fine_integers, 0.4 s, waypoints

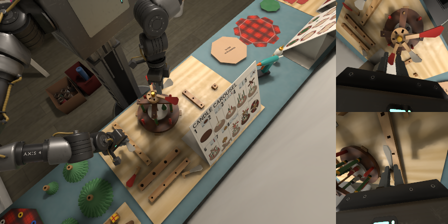R 381 -306 103, -1 33 -94, -15 -93 -33, 11. L 414 -57 280, 12 -17 -98, -47 86 -20, 21. Base. Camera 712 -303 877, -31 28 -91, 77 63 -7
38105,-30580,10272,-27930,2135,461,1104,41418,-5742,28042,-7570,29559,-2928,2097,0,0,0

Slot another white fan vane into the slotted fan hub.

42092,-23628,16264,-26667,-1704,1966,0,42451,-5163,31377,-8981,27418,-6632,2402,3,0,-1
